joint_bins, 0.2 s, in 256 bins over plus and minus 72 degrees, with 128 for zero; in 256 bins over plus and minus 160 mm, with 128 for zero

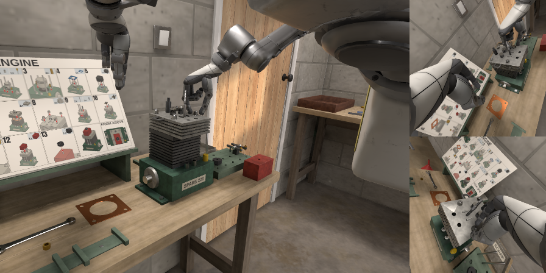R joints 97 58 -105 124 50 -43 75, 610 -71 256, 0 0 -100, 84 55 0, 8, tips 16 34 134, 17 68 135, 7 48 75, -11 43 69. L joints 88 79 -79 129 77 -52 43, 595 193 352, 0 0 -100, -82 58 0, 11, tips 15 -31 134, 17 -70 136, 6 -47 80, -11 -43 71. Torso joints 691. Base. Camera 42 512 422, 64 -71 -29, -73 -68 6

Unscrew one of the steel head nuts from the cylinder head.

127 123 132 131 124 103 159 21 128 128 128 128 128 128 128 128 129 128 128 128 128 128 128 128 128 128 128 26 128 128 128 128 128 128 128 128 128 128 128 128 128 128 128 128
